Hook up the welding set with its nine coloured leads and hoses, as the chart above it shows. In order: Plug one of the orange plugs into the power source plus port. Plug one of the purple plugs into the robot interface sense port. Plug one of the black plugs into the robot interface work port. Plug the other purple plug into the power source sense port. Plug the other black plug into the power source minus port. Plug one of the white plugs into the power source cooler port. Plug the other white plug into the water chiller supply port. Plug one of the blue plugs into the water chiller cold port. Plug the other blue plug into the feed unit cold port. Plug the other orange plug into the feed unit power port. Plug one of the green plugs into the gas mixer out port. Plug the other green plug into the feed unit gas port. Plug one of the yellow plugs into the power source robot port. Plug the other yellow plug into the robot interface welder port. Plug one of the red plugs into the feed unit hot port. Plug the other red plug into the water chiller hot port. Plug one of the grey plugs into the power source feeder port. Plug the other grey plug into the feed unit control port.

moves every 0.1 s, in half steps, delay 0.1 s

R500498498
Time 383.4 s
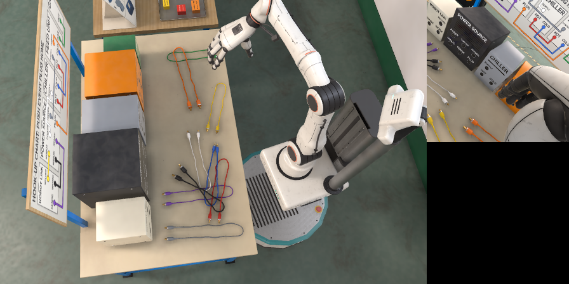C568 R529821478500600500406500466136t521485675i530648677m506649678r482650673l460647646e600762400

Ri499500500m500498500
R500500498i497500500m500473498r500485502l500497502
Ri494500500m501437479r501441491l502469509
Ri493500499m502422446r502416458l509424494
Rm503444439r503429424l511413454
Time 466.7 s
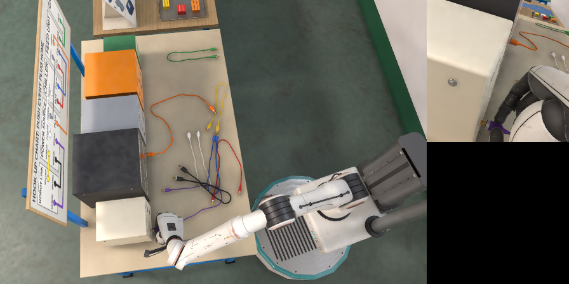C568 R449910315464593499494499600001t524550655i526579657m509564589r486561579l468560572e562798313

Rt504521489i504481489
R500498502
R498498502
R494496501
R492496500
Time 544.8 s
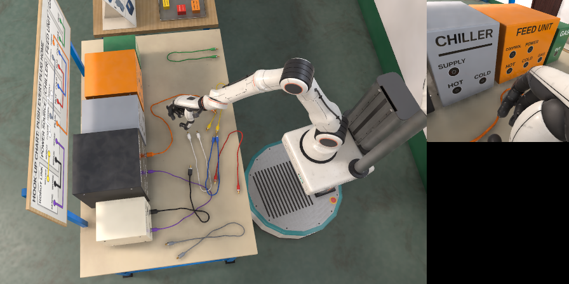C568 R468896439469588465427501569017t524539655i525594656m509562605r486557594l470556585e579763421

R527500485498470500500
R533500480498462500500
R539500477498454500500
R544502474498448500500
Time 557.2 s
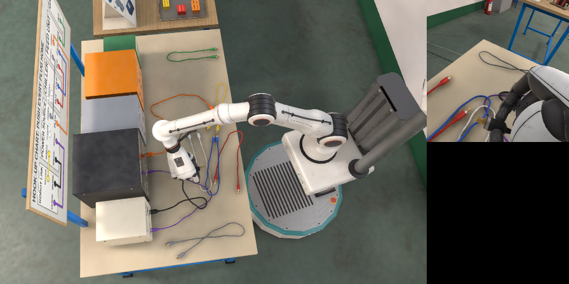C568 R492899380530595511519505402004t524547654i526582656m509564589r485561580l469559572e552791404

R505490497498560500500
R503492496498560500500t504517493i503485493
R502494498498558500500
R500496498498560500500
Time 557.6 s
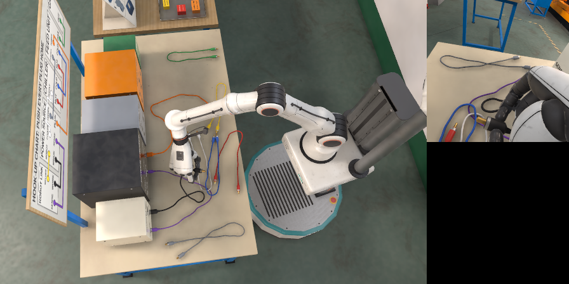C568 R492897379534594495474505403004t524547654i526582657m509564589r485561580l469559572e559781409

R501496496498560500500
R501496496498558500500
R499498496498558500500
R497500495498558500500
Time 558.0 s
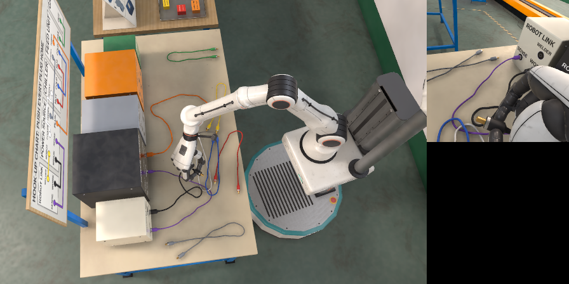C568 R492897377530593479435504424004t525547655i526582657m509564589r485561580l469559572e567771411

R495500493498558500500
R495500493498560502500
R494502491500560502500
R494504491500558502500
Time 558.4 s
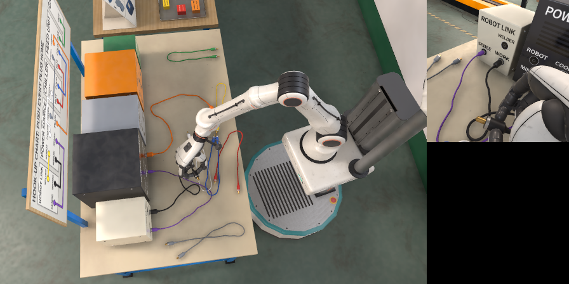C568 R489898376518592466408503460004t525547655i526582657m509564589r485561580l469559572e575764410

R491504492500554502500
R493504493500548502500
R491502492500542502500
R493504493500536502500
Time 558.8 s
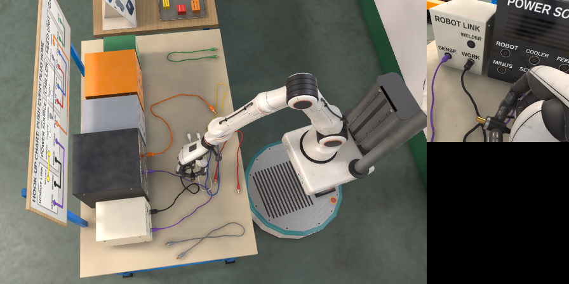C568 R487899374503592460400503498004t525547655i526582657m509564589r485561580l469559572e581760405

R493502493500530502500
R493502495500526502500
R493502496502524502500
R493502496502524502500
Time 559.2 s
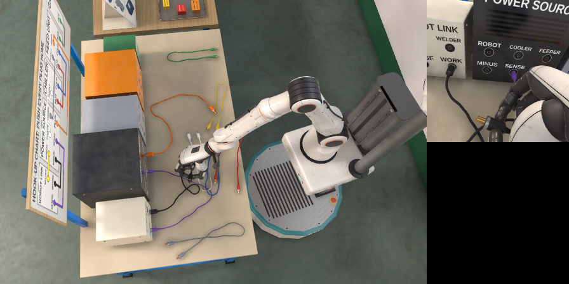C568 R485900373494591459402503521004t525547655i526582657m509564589r485561580l469559572e582759401

R493502496500522502500
R493502496500520502500
R495502497502522502500
R495502497502522502500
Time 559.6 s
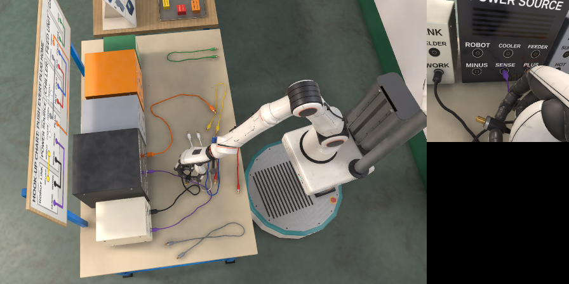C568 R483901371487591460407502537004t525547655i526582657m509564589r485561580l469559572e582759398

R493504496500524502500
R491504496500526502500
R491504496502528502500
R489506496502530502500
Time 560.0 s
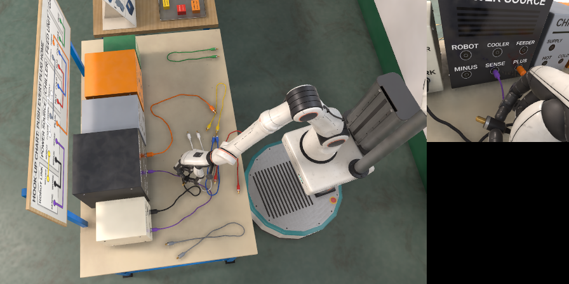C568 R481902370479590463415502553004t525547655i526582657m509564589r485561580l469559572e582760394

R487508493500532502500
R484508491500536502500
R482510490502540502500
R476512489502544502500
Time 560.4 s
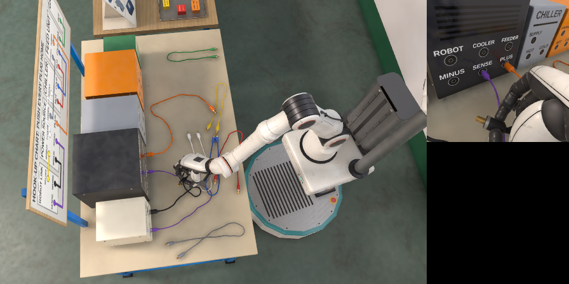C568 R477904369469590468431502572004t525547655i526582657m509564589r485561580l469559572e579763388

R472514486502548502500
R465516483501552504500
R463518482501554504500
R476512487502534502500
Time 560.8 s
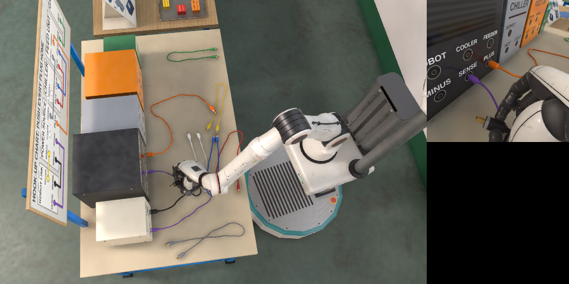C568 R469907366458589482462501593004t525547655i526582657m509564589r485561580l469559572e573771378

hold
hold
hold
hold
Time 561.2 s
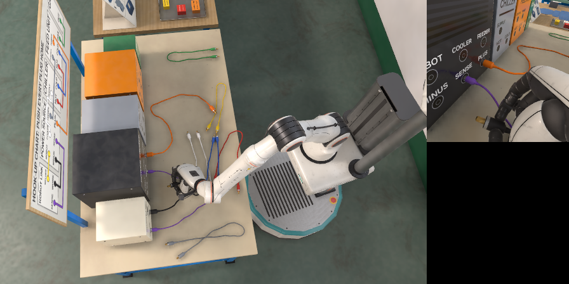C568 R467909365456589487471500596004t525547655i526582657m509564589r485561580l469559572e570776374

hold
R477508493500518502500
R454518487500532502500
R446524483500524500500
R453518489
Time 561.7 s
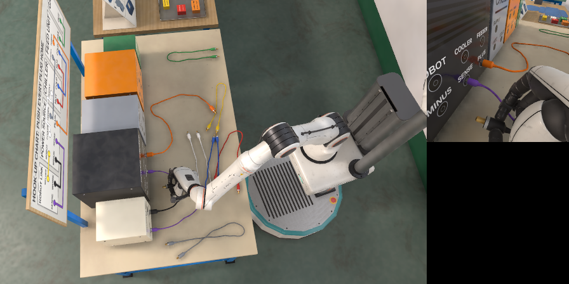C568 R460911364454589493485500599004t525547655i526582657m509564589r485561580l469559572e565782371

R472508496
hold
Rt502517493i503483491
hold
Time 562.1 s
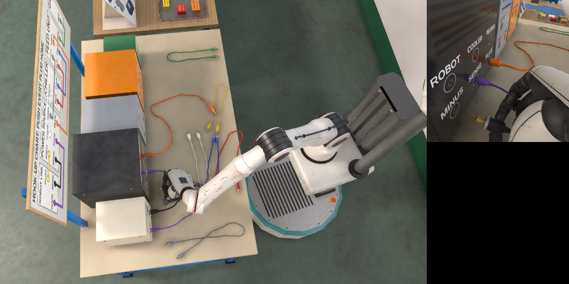C568 R455913363454589494487500599004t525547655i526582657m509564589r485561580l469559572e561789369

hold
R492496498501502496500
R482490496502504488500
R474486495504506482500
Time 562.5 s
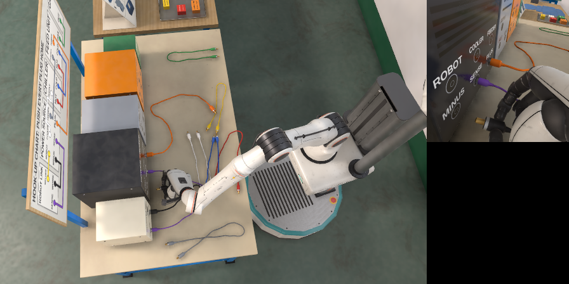C568 R454913363456590494487500599004t524547655i527582657m509564589r485561580l469559572e561790369

R473486495504506480500
R474492495501504486500
R474496495
R478496498500500500500
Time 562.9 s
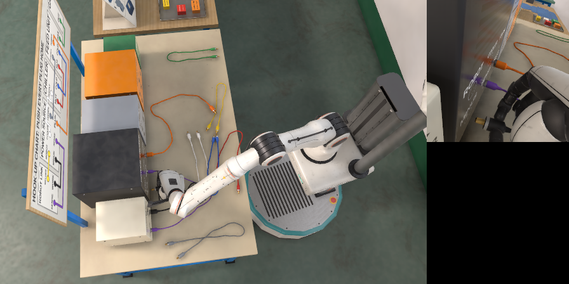C568 R449911362467594497491500600004t524547655i527582657m509564589r485561580l469559572e557797369

R482496498
R488498500
hold
hold
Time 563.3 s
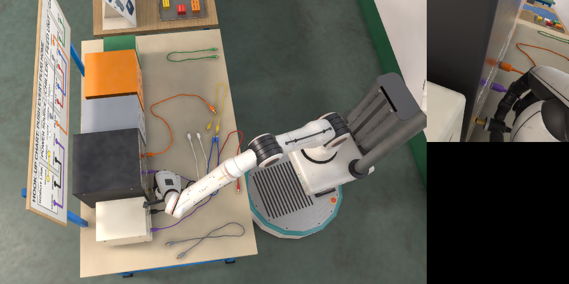C568 R446911361467594498491499600004t523547655i527582657m509564589r485561580l469559572e555801369

hold
R504496501
R510496502
hold
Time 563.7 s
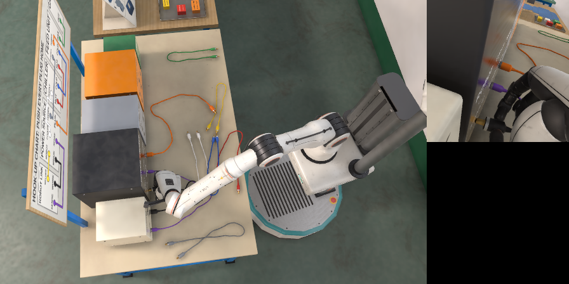C568 R446911361466594497491500600004t523547655i527582657m509564589r485561580l469559572e556800369

hold
hold
R500498500500510498500
R498496500500518498500
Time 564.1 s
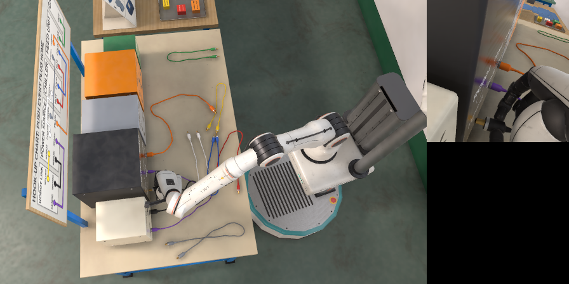C568 R447911361467594498492500600004t523547655i528582657m509564589r485561580l469559572e556799369

R494498499502514498500
R492498500
R496498501500500500500
hold
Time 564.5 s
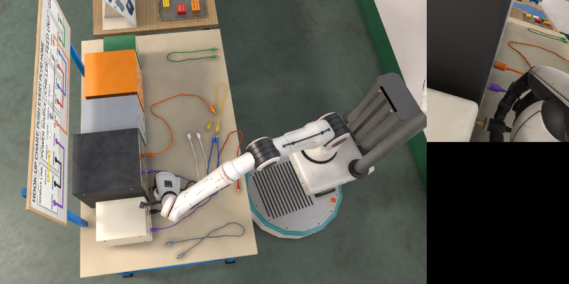C568 R445911361468595502500498600004t523547655i527582657m509564589r485561580l469559572e554806367

R500496500
hold
Rt504519491i502481489
R496496497t504520490i502480488
R493496496
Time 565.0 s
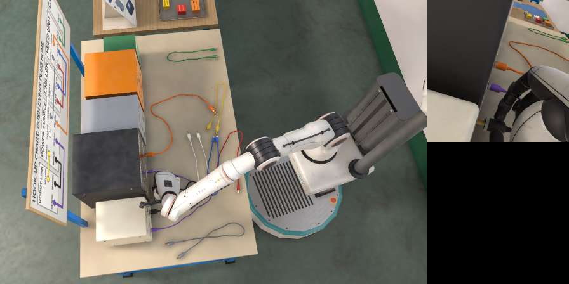C568 R445911361468595501500499600004t523547655i528582657m509564589r485561580l469559572e554805368

R491496494t503520490i501479488
R489494494
R489496494
R487494493
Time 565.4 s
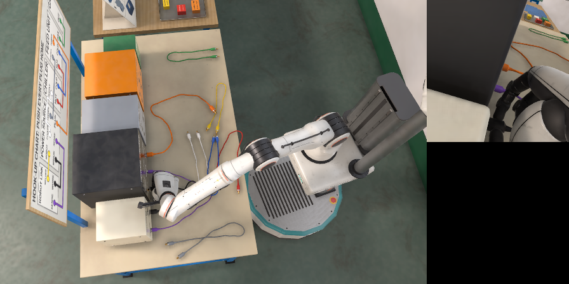C568 R444911361468595501500499600003t524548654i530582657m509564589r485561580l469559572e553808367

R485494493
R483494493
R483494493
R485494493
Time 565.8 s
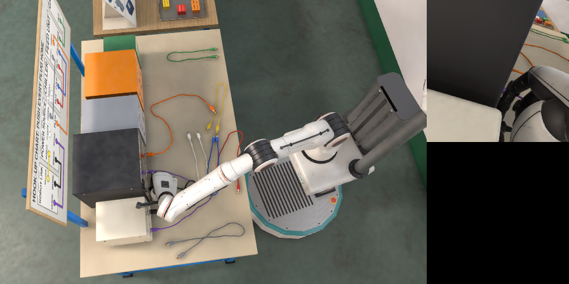C568 R442911361468595501501499600003t523548654i529582657m509564589r485561580l469559572e552811367

hold
R502498500500500500500
hold
hold
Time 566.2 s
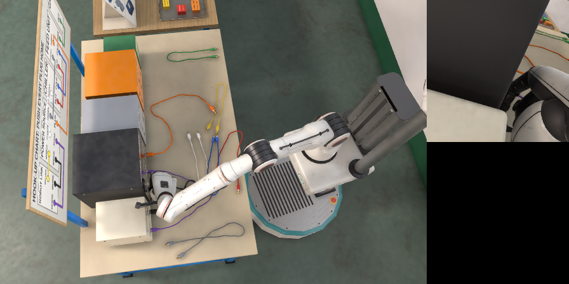C568 R441911361467594501501499600003t522549654i530582657m509564589r485561580l469559572e552811367

hold
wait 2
R500498500t504517492i500480489
R502498500t501507497i499492496
Rt500499500i501500500
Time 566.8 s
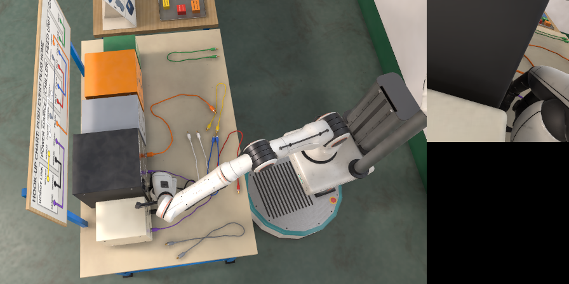C568 R441911361468595502501499600003t522548654i529582657m509564589r485561580l469559572e552811367

Ri502501500
R504498501t501499500i501501500
R506496501t501498500i501501500
R508490502t500496500i501504499m500500501r500500501l500500501
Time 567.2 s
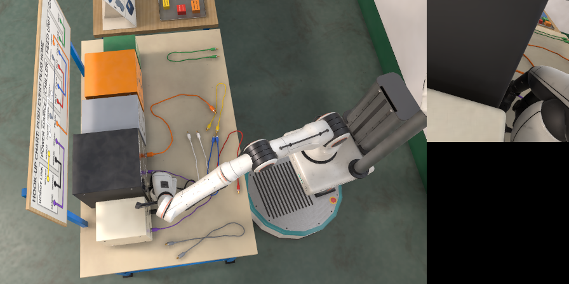C568 R441911361468595501501499600006t522546654i529584658m509564589r485561580l469559572e552810367

R509482504500498502500t501491500i499511499m500499507r500498506l500499502
R517478505498492508500t501494500i497510499m500499508r500498505l501497507
R527478507497486516500t502497500i497505500m500500508r500498509l501498505
R535478511496482520500i497500500m499500508l502497505
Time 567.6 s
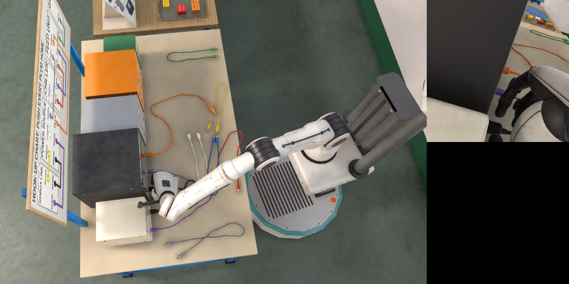C568 R443908361465594500498499600018t523539654i528594657m509562595r486559584l469558575e554804368

R535478511496482520500i498499500m499499507r500499507l501499506
R537478507498488512500m500499506r500499504
R538480505499496504500r500500503
R524486505i499500500r500500501l500500502
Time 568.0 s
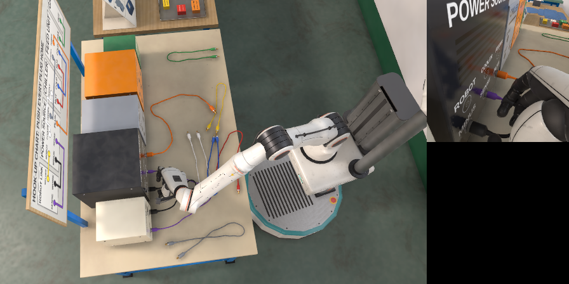C568 R450904362454588493486500599017t524539654i525594657m509562604r486557592l470555583e562787371

hold
R502498502
hold
hold
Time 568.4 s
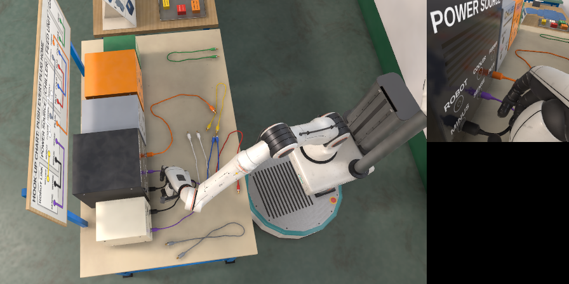C568 R453902362454588493486500599017t524539654i524594657m509562605r486557594l469555585e564784371

hold
R516492501500490500500
R532484502500478500500
R545480501498462502500
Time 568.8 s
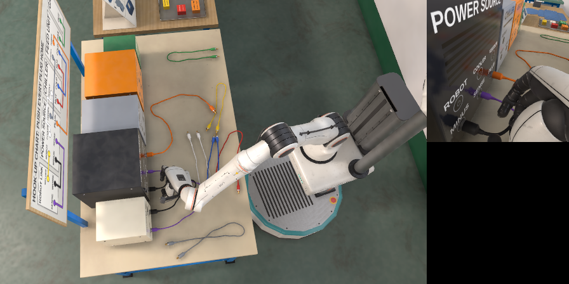C568 R453902362454588493485500599017t524539654i524594657m509562605r486557594l469555585e565782372

R547486499498448500500t500497500i500503499
R548490495498442500500t499492502i499508501
R546490493496444499500t496487511i497513511
R542492492496450497500t496487518i497516522
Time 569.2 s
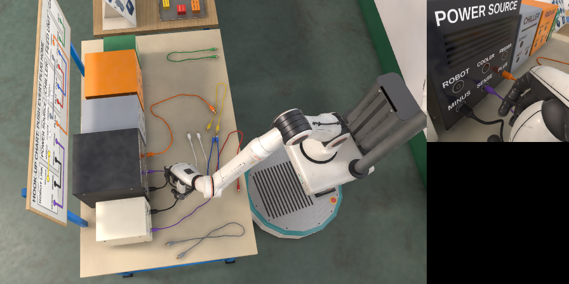C568 R464899360459588476450500587022t524536655i524597656m509562605r486557594l469555585e574769379

R536494493498454498500t499484519i499515518
R530496492498458500500t502488511i500509508
R528494493496464499500t501493504i500505501
R524494493496468499500t501498500
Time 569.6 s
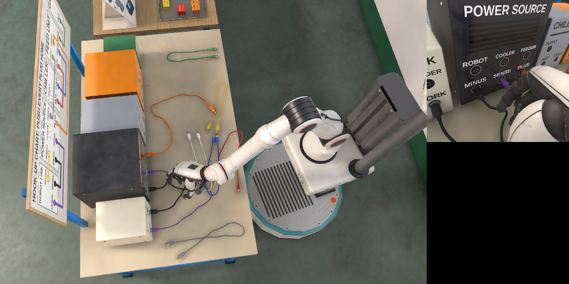C568 R472898357471589464423501564051t522517676i521616678m509562605r486557594l469555585e580763386

R520496494498472500500t500499500
R518496493498476500500t499498500
R516494493498478500500t499499500
R516494493498478500500
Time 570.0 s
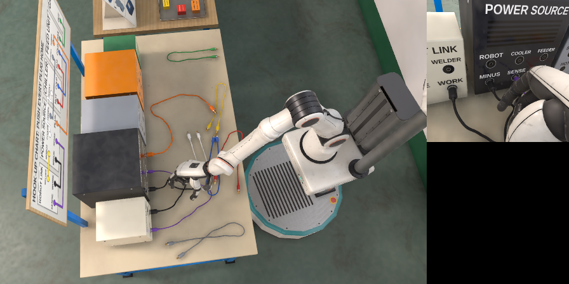C568 R477898356479589458412502548054t522515676i521619678m509562605r486557594l469555585e582761390

R513496494496480499500
R511496494496480499500
R512496492498480500500
R514494493498478500500
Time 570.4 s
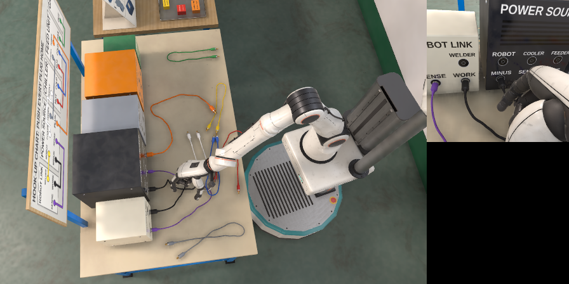C568 R481897354488588455405503532055t521514676i521619678m509562605r486557594l469555585e582760392

R514494493498478500500
R516496493498476498500
R518498489498474498500
R521498488498470500500
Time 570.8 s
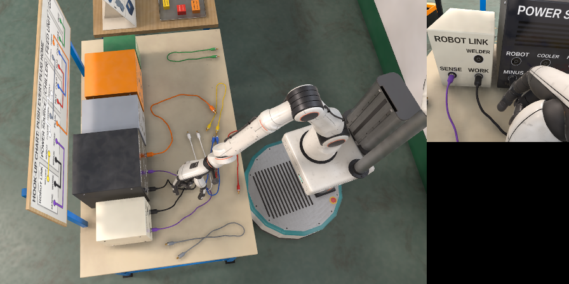C568 R484897352496589454401504516055t521514676i521619678m509562605r486557594l469555585e582760394

R523498488498466500500
R525496487498460498500
R530496482498452498500
R533498478499444496500
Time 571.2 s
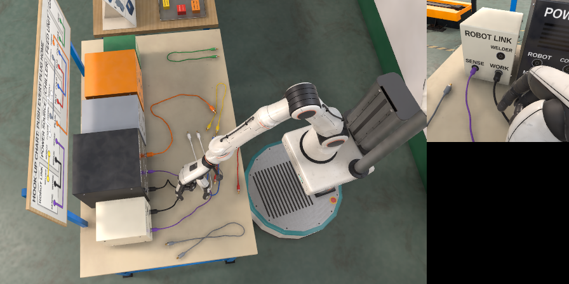C568 R489897349508589454401504491055t521514676i521619678m509562605r486557594l469555585e581760397

R536498474499440496500
R534498474498438498500
R534498474498438498500
R534498474498438498500
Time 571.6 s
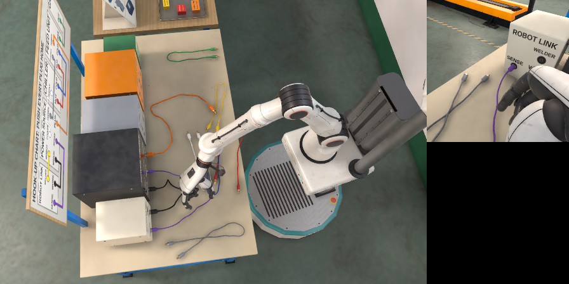C568 R497897344527589462413506450055t521514676i521619678m509562605r486557594l469555585e575764398

R532496472500440498500
R531496469500440498500
R531496467498438498500
R531498467498438498500
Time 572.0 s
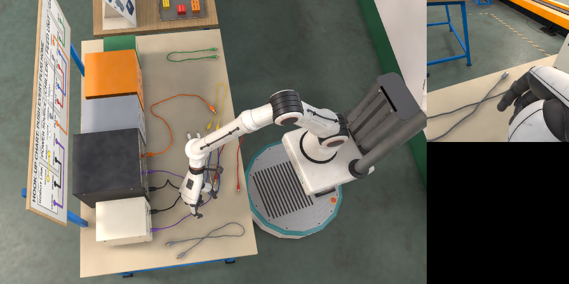C568 R504896339542589480444508417055t521514676i521619678m509562605r486557594l469555585e568771394

R529498467500440498500
R529498467500440498500
R529500467500440498500
R527500467500440498500
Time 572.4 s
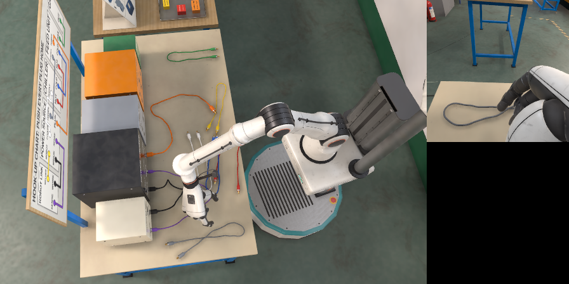C568 R511896333547588502487509401055t521514676i521619678m509562605r486557594l469555585e562779387

R527498465500438498500
R527498465500440498500
R527500467500440498500
R527500469500440498500
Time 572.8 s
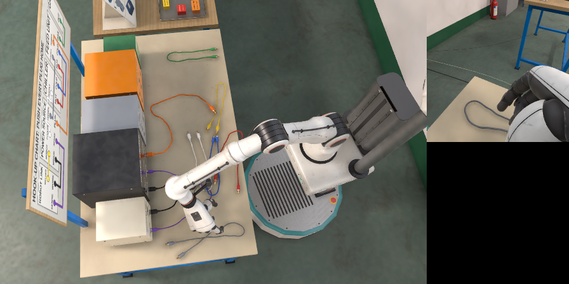C568 R516896326541588524532511406055t521514676i521619678m509562605r486557594l469555585e558789375

R527500469502442500500
R525500468502442500500
R525500468502440500500
R524500470502438500500
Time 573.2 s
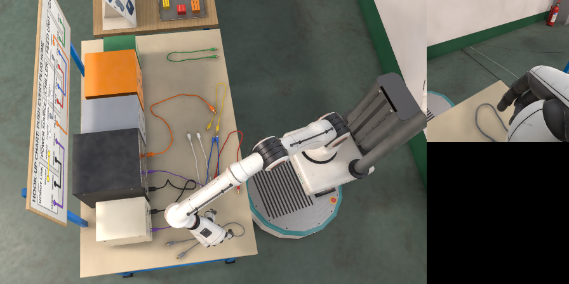C568 R520897320526588540570512429055t521514676i521619678m509562605r486557594l469555585e559799363

R522500470502440500500
R520500471500440500500
R520500473500442500500
R517498477502448500500
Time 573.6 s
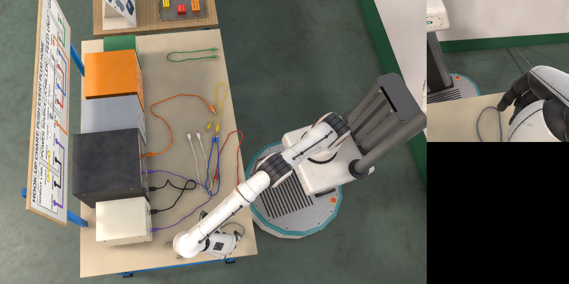C568 R524897313504588548594513468055t521514676i521619678m509562605r486557594l469555585e564806351

R511500488502470500500
hold
hold
hold
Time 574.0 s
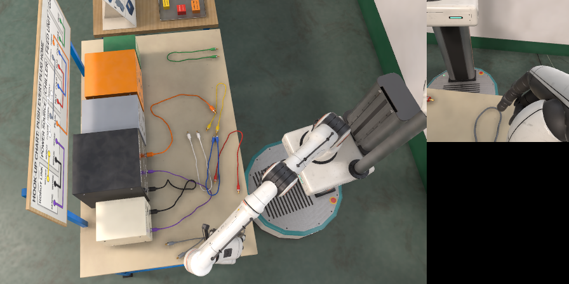C568 R525897310492587548599514492055t521514676i521619678m509562605r486557594l469555585e568809345

hold
hold
R503498505
hold
hold
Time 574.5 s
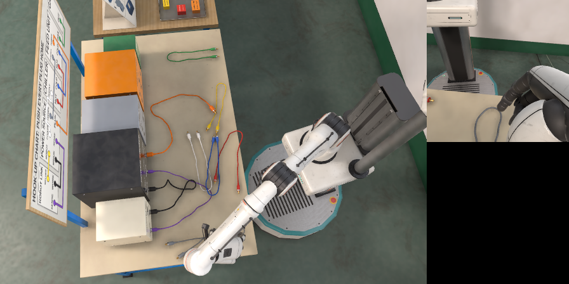C568 R525897310492587548599513491055t521514676i521619678m509562605r486557594l469555585e568809345

hold
R506498491500474502500
R512498480500450502500
R515498474500444502500
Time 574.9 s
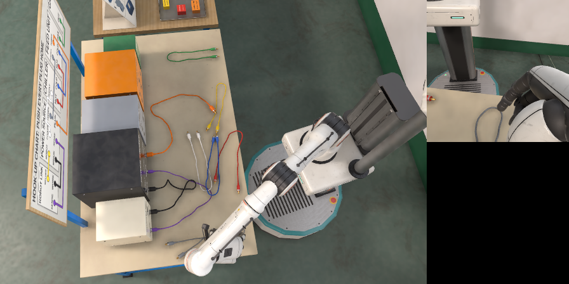C568 R525897309489587547599514499055t521514676i521619678m509562605r486557594l469555585e569808344

R509498477500448502500
R504498480500464500500
R504498480500480500500
R500498490500492502500
